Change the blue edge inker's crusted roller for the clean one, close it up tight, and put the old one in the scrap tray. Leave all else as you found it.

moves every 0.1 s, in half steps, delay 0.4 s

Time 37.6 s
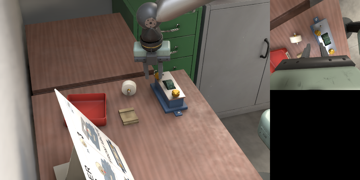C539 R515673486511598513599491488032e593583476

R512496523545532491500
R511498524546530494500
R509500518535522494500
R505500506516510497500
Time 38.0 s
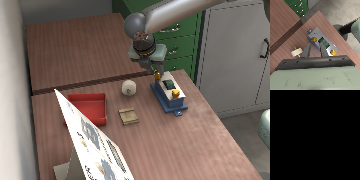C539 R516672490527590534591487461032e584588471

hold
R500500500
hold
R500514500
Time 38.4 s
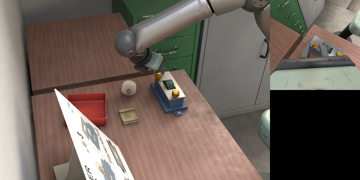C539 R519671495544572554578499437032e576593466

R500532500
R499540502
R498536499
R498524499
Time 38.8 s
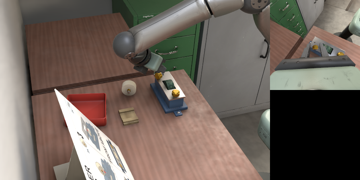C539 R519671495545571554577500436032e575593466

R500510500
hold
hold
R500500500500502500468
